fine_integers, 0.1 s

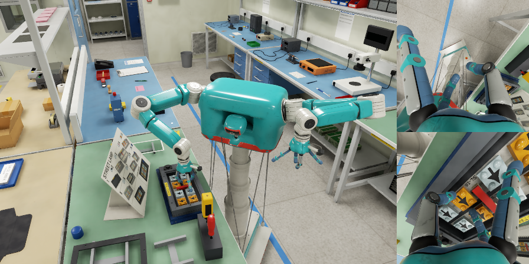R 342 -176 66, -6 3 -100, 68 -73 -6, 38, tips 0 -25 124, 90 0 114, 0 26 123, -94 0 110. L 301 339 311, -1 0 -100, 94 34 -1, 22, tips 0 18 123, 95 0 110, 0 -18 124, -96 0 108. Base. Camera 1331 413 1071, -75 -39 -53, -44 90 -3
34235,-17553,6570,-28770,-11342,698,3787,0,-2503,12352,9003,0,11382,0,2624,12337,-9437,0,11029,30107,33912,31096,-17973,-25654,118,2206,0,1752,12332,9471,0,10994,0,-1794,12358,-9644,0,10835,0,0,0

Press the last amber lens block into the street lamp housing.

34104,-17385,6975,-29230,-11548,-32,2420,0,-1900,12190,9613,0,10849,0,1802,12126,-9544,0,10950,30099,33930,31095,-17975,-25656,117,2236,0,1684,12325,9679,0,10789,0,-1801,12370,-9587,0,10885,29,1,4
